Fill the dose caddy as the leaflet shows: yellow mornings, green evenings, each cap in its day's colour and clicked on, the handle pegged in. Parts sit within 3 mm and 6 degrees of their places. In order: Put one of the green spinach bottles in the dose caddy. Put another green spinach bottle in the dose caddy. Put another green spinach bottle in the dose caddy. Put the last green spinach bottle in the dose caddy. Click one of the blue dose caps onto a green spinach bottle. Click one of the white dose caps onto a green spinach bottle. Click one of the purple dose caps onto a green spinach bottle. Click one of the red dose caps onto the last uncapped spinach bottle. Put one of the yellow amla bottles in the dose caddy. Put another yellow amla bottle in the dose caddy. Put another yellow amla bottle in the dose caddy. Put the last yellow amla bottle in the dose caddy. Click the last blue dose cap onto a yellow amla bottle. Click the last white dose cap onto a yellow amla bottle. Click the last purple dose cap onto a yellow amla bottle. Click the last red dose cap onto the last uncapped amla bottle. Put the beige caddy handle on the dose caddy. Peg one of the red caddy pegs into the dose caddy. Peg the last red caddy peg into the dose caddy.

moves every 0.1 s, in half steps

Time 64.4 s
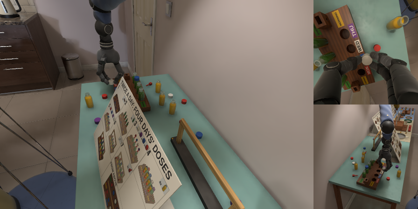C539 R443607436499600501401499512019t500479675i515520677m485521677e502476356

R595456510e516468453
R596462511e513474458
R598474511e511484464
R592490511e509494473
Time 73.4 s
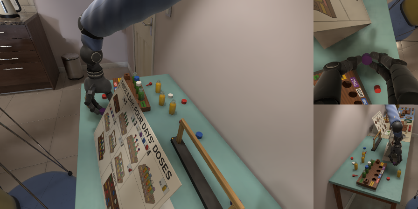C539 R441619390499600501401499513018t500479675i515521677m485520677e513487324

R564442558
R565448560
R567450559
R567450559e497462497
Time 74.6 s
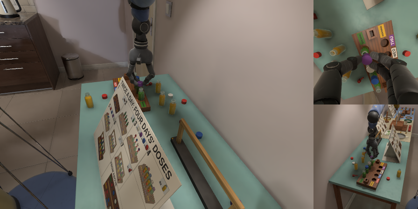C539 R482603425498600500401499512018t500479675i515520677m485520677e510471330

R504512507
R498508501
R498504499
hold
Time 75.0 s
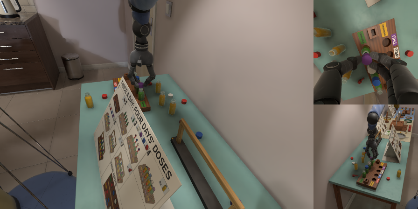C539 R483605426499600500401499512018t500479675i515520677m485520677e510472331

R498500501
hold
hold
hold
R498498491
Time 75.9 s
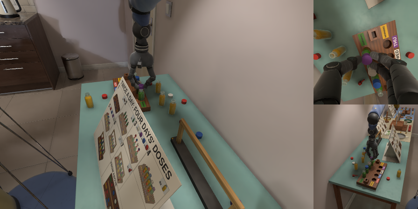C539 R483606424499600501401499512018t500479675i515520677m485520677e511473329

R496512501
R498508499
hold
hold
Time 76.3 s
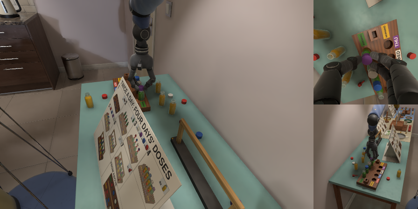C539 R483608424499600501401499512018t500479675i515520677m485520677e511474329

hold
R496506501
R496514501
R498514499
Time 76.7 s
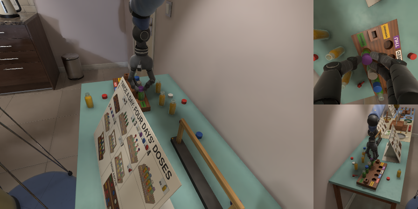C539 R483610424499600501401499512018t500479675i515520677m485520677e511476330

R500506500
R498504499
R498502499
R498492499
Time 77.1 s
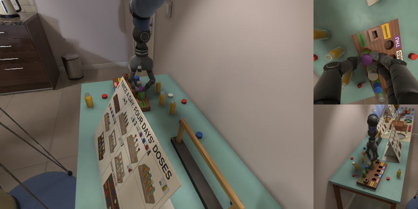C539 R483610424499600501401499512018t500479675i515520677m485519677e511476330

R498480499
R498478501
R496484501
R496492499
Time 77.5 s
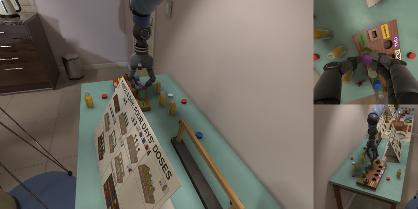C539 R483607424499600501401499512018t500479675i515520677m485520677e511474329

hold
hold
hold
R498508501t500509497i500492497m500493498
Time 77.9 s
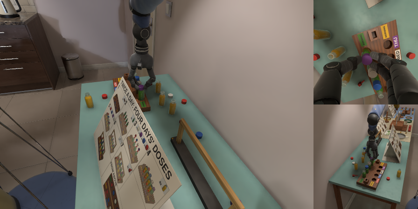C539 R483607424499600501401499512018t500479675i515520677m485520677e511474329

R498518501t500499500i500499500m500499500
Rt500499500i500501500m500501500
R498500499t500498500i500503500m500503500
Rt500497500i500504500m500504500
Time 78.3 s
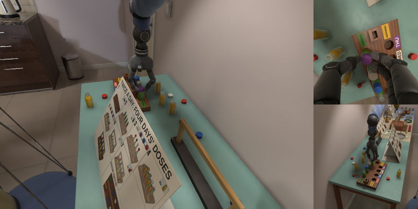C539 R483610424499600501401499512023t500477676i515522678m485521677e511476329

Rt500492500i500509500m500509500
R498498501t500490500i500510500m500510500
hold
Ri500504500m500504500
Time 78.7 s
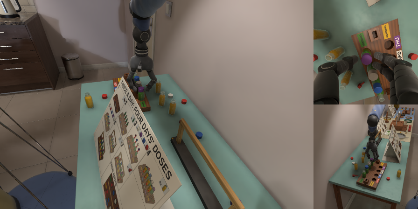C539 R483610424499600501401499512043t500467676i515532678m485531677e511476329

R496494501m500502501
R492482500t500500501e497486503
R485468502e498480499
R465460507500502500500e496484507
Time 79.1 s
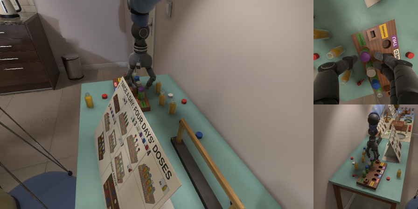C539 R481606424499600501401499513044t500466677i515533678m485533678e511473330

R442466510498506499500e495490519
R422480515498514499500e490498537
R409498516498520499500e490512545
R402518518500524500500e488530555
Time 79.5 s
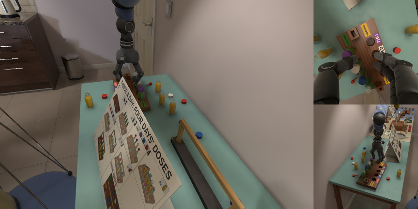C539 R464603427500600500403500524044t500466677i515533678m485533678e509473337

R402528518500524500500e487536557
R403536514499526502500e485540556
R405536517500526500500
R407538515500522500500
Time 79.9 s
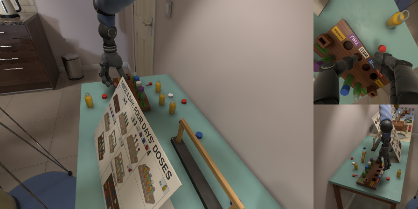C539 R446610430499600500408499540044t500466677i515533678m485533678e505480351

R414540515500520500500
R429542513500514500500
R448538509
R467530506502502501500
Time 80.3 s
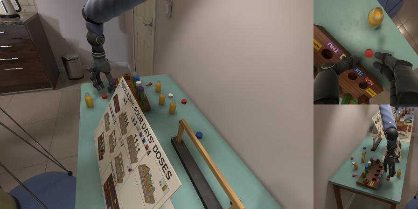C539 R430620433500600500413500550044t500466677i515533678m485533678e500489362

R481518501
R492508500
hold
hold
hold
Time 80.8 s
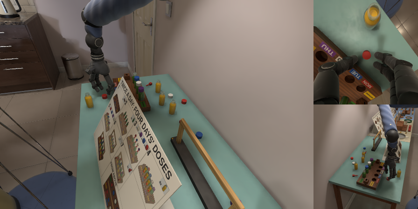C539 R429622433499600500413499550044t500466677i515533678m485533678e499492363

R498508501t500502499i500499500m500499500
R496520501t500506498i500497499m500496499e497510505
R496532501t500502500i500499500m500499500
R496538501t500505499i500497499m500496499
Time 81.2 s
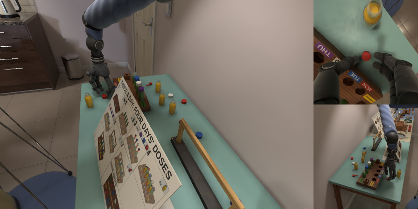C539 R428625433499600501413499550039t500470676i515531677m485531678e499494365

R496532501t500498501i500499501m500500501
R498518501
hold
hold
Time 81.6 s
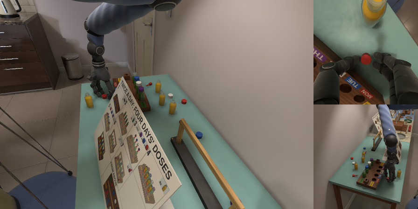C539 R428631433499600501413499550039t500469677i515530678m485530678e498498365

R498502499m500501500
hold
Rt500504500i500496500m500496500
Rt500512500i500488500m500488500
R498498499
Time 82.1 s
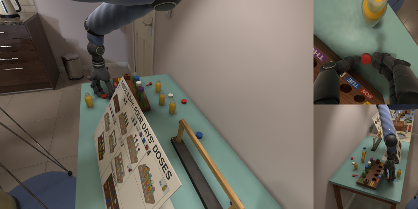C539 R428631433499600501413499550033t500472677i515527678m485527678e499498365

R503482505t500504499i500497499m500497499
R512460511t500510496i500492497m500493497
R530440526t500518492i500486494m500488495
R547428541t500520492i500484495m500485495
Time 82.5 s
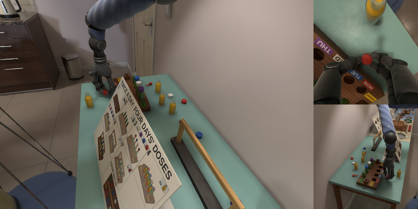C539 R431626435499600501413499550021t500478676i515522678m485521677e499493364

R559430550i500483494e501442496
R564434556e498450499
R565438558e498458499
R568440557e495460503
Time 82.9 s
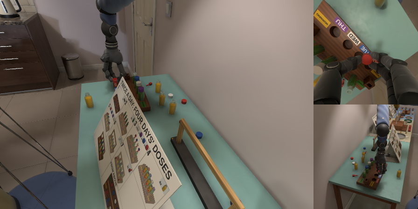C539 R446610448499600500413499550018t500480675i515522677m485519677e499482363

R571444560
R571454560
R571466560
R568482557
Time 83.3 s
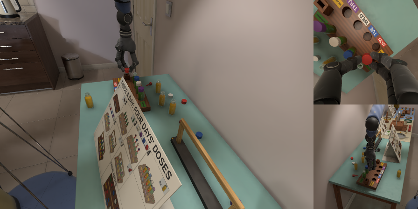C539 R460601459499600500413499550018t500480675i515522677m485519677e498476365

R554504547e484502529
R537518534e487512526
R518520517
R505516505
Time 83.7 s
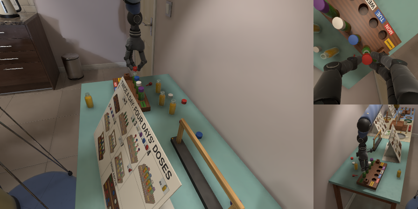C539 R471603468499600500413499550018t500480675i515522677m485519677e495477369

R499508502
R498502501
R498502499
hold
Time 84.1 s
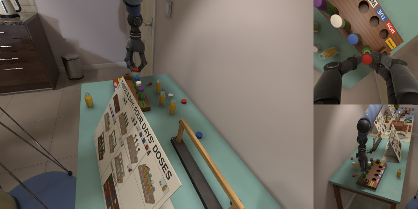C539 R472605469499600501413499550018t500480675i515522677m485519677e495478370

hold
hold
R491500494497500497500
R487504486495500497500
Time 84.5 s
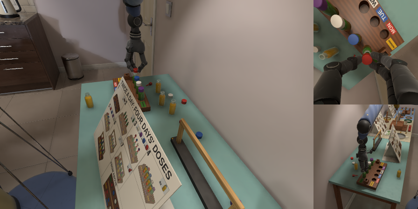C539 R471605468500600500413500550018t500480675i515522677m485519677e495478370

R488504491497500497500
R495504497
R498508499
R498512499
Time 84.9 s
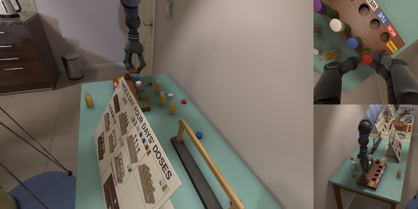C539 R470607466501600498413502550018t500480675i515522677m485519677e495479371

R498508501
R498502501
hold
hold
R498506499
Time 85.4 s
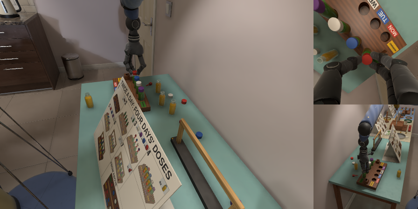C539 R470609467501600498413502550018t500480675i515522677m485519677e495480371

R498514499
R498514501
R496508501
R496506499
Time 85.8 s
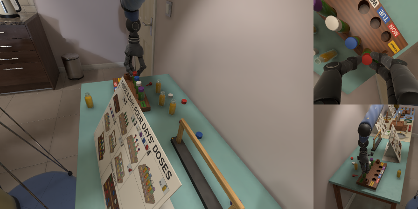C539 R470611467501600498413502550018t500480675i515521677m485519677e495481371

R498504499
R498494499
R496482499
R496480499
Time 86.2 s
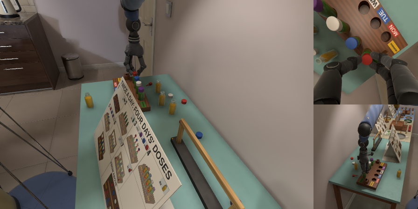C539 R470610467501600498413502550018t500480675i515521677m485519677e495481371

R496484499
hold
hold
hold
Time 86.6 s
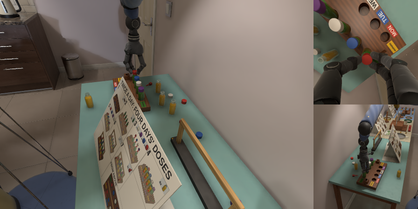C539 R470608467501600498413502550018t500480675i515521677m485519677e495480371

R498508501t500509497i500492498m500493498
R498516501t500499500i500499500m500499500
R498512499t500499500i500501500m500501500
R498502499t500498500i500503500m500503500
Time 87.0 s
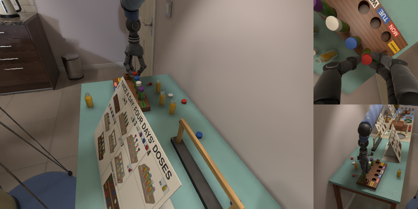C539 R470610467501600498413502550022t500477676i515523678m485520677e495482371

Rt500497500i500504500m500504500e497498505
Rt500491500i500508500m500509500
Rt500490500i500508500m500511500
hold
